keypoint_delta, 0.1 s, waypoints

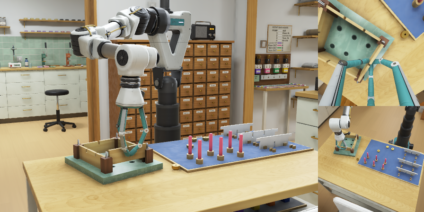R -93 316 1071, -4 100 1, 64 3 -77, 3, tips 0 -11 199, 4 3 199, -6 3 199. Base. Camera 1145, 0 16 99, 100 0 0

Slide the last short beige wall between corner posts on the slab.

R499500499506500499500499506t501512495i492490495m505491497 B500500500
